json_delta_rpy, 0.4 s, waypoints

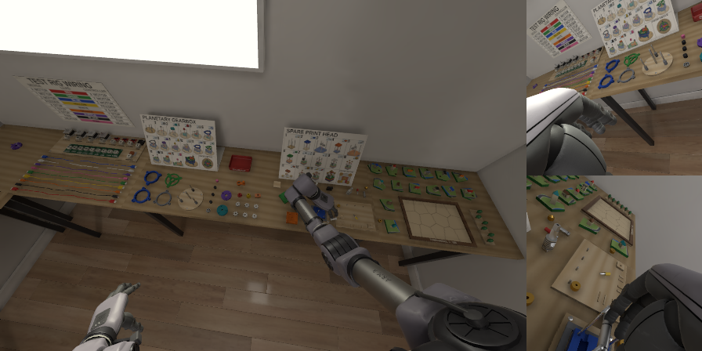R 409 -462 88, -6 -6 -100, -70 -71 8, 25, tips 15 26 124, 23 71 126, 5 61 124, -17 117 118, -38 96 106. L 369 320 271, 0 0 -100, -100 0 0, 96, tips 15 12 123, 26 -105 124, 5 -106 125, -16 -106 122, -40 -102 103. Base. Head -28 58. Camera 221 -32 961, 47 -25 -85, -47 -88 0

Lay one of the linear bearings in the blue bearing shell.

{"right": {"position": {"x": 0.6, "y": -0.4, "z": -36.0}, "rotation": {"roll": 0.0, "pitch": -0.1, "yaw": 1.0}, "grip": 0.11, "thumb": {"thumb_x": 2.5, "thumb_y": 14.5, "thumb_z": -3.2}, "index": {"index_x": -1.0, "index_y": -13.7, "index_z": -3.2}, "middle": {"middle_x": 0.0, "middle_y": 0.7, "middle_z": -0.5}, "ring": {"ring_x": -0.2, "ring_y": 0.2, "ring_z": -0.1}, "little": {"little_x": 0.4, "little_y": 0.1, "little_z": 0.1}}, "left": {"position": {"x": 0.2, "y": 0.4, "z": 0.3}}, "base": {"forward": 0.2, "left": 0.0, "turn_left": 0.0}, "head": {"pan": 0.4, "tilt": 0.1}}
